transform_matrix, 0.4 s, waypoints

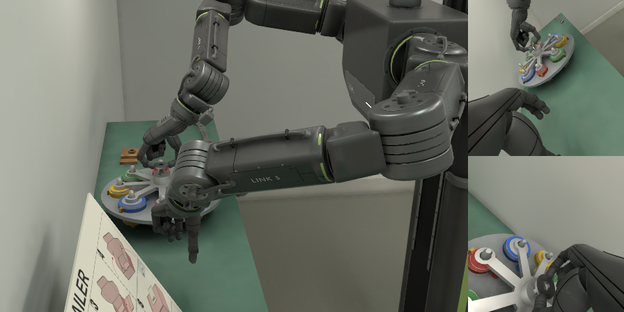R 537 -1 892, 0 0 -100, 100 0 0, 15, tips 14 20 91, 15 57 92, 5 38 54, -9 35 49, -18 34 44. L 507 282 877, 0 0 -100, -34 94 0, 62, tips 13 -2 105, 20 -77 106, 5 -77 105, -9 -34 55, -18 -33 50. Base. Camera 539 1175 1419, -12 -91 -39, -99 13 1
right matrix: -0.001 1.000 0.004 0.537 1.000 0.001 0.001 -0.001 0.001 0.004 -1.000 0.892; gripper: 0.015; thumb: 0.014 0.020 0.091; index: 0.015 0.057 0.092; middle: 0.005 0.038 0.054; ring: -0.009 0.035 0.049; little: -0.018 0.034 0.044
left matrix: -0.940 -0.342 -0.003 0.507 -0.342 0.940 0.003 0.282 0.001 0.004 -1.000 0.877; gripper: 0.062; thumb: 0.013 -0.002 0.105; index: 0.020 -0.077 0.106; middle: 0.005 -0.077 0.105; ring: -0.009 -0.034 0.055; little: -0.018 -0.033 0.050
base: 0.000 0.000 0.000

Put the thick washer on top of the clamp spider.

right matrix: -0.001 1.000 0.004 0.537 1.000 0.001 0.001 -0.001 0.001 0.004 -1.000 0.888; gripper: 0.000; thumb: 0.014 0.023 0.089; index: 0.015 0.052 0.090; ring: -0.009 0.035 0.048
left gripper: 0.063; middle: 0.005 -0.077 0.106; little: -0.018 -0.033 0.049
